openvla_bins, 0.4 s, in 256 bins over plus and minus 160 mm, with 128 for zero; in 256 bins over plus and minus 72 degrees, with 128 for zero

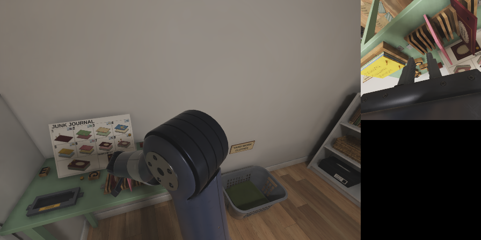R -203 243 660, -6 46 89, -100 -7 -3, 26. Base. Camera 696, 0 -85 -53

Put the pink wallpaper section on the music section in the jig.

102 139 114 138 110 110 60 128 128 128
